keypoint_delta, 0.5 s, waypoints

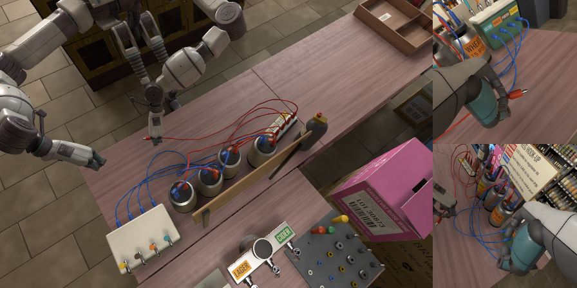R -417 857 292, 0 100 0, 98 0 -21, 11, tips 24 36 133, 26 80 135, 9 55 93. L -254 1114 515, -13 99 -4, -24 1 97, 0, tips 25 -48 133, 28 -64 135, 9 -56 79. Base. Camera 1184, 4 91 40, 100 -4 0

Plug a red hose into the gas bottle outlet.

R500500500504499499496499501t500500500i500500500m500500500 L567360556576500484571493474t502481489i504518489m500500500 B500500500
